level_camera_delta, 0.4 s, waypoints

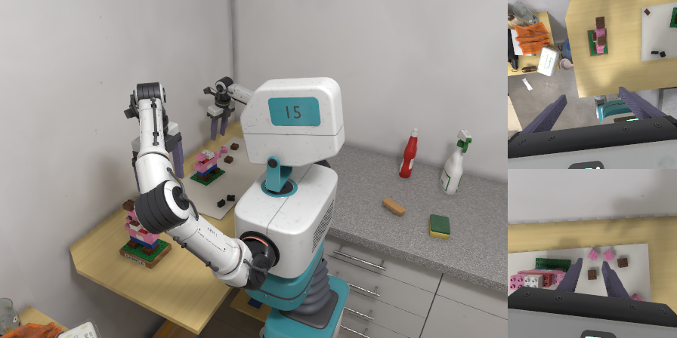R -168 869 1617, -17 97 15, 65 0 76, 48. L -243 625 873, 0 100 0, 46 0 89, 128. Base. Camera 1004, 0 55 84, 100 0 0

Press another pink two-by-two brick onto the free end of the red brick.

R517548557511583505500 L500500500 B500500500
